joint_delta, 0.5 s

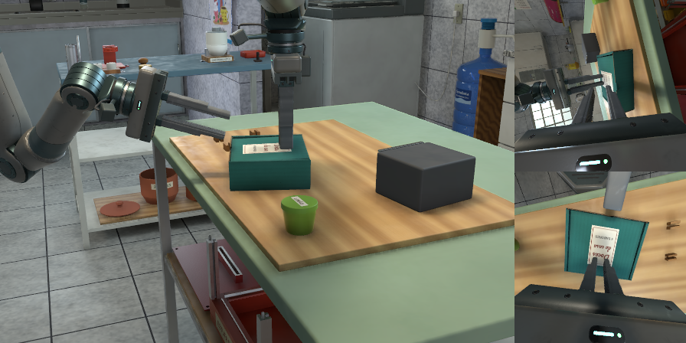R joints 92 0 -106 67 -82 76 -104, 663 79 80, 0 0 -100, 18 98 0, 16. L joints 5 21 -39 140 -21 -69 -53, 545 102 114, 94 -18 -29, -29 5 -96, 28. Torso joints 717. Base. Camera 403 -947 377, 18 93 -32, 98 -20 -2

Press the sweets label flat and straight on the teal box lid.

R513510503549501502537500 L490502497532494479492512 B500500500
